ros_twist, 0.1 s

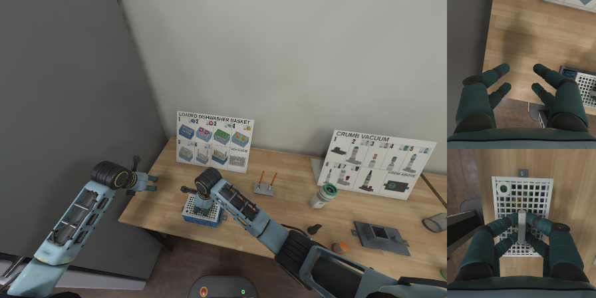R 403 91 283, 5 19 -98, 99 -16 2, 5, tips 19 -9 130, 19 12 131, -19 10 130, -19 -11 130. L 460 317 355, 39 0 -92, 0 -100 0, 36, tips 19 26 131, 19 -26 131, -19 -26 131, -19 26 131. Base. Head 0 47. Camera 132 2 926, 68 0 -73, 0 -100 0

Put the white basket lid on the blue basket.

right_twist: {linear: {x: 0.001, y: -0.002, z: -0.012}, angular: {x: 0.00, y: 0.00, z: 0.00}}
right_gripper: {position: 0.000}
right_thumb: {thumb_x: 0.000, thumb_y: 0.000, thumb_z: 0.000}
right_index: {index_x: 0.000, index_y: 0.000, index_z: 0.000}
right_middle: {middle_x: 0.000, middle_y: 0.000, middle_z: 0.000}
right_ring: {ring_x: 0.000, ring_y: 0.000, ring_z: 0.000}
left_twist: {linear: {x: -0.006, y: -0.002, z: 0.003}, angular: {x: 0.00, y: 0.00, z: 0.00}}
left_gripper: {position: 0.036}
left_thumb: {thumb_x: 0.000, thumb_y: 0.000, thumb_z: 0.000}
left_index: {index_x: 0.000, index_y: 0.000, index_z: 0.000}
left_middle: {middle_x: 0.000, middle_y: 0.000, middle_z: 0.000}
left_ring: {ring_x: 0.000, ring_y: 0.000, ring_z: 0.000}
cmd_vel: {linear: {x: 0.000, y: 0.000}, angular: {z: 0.00}}
head: {pan: 0.00, tilt: 0.00}
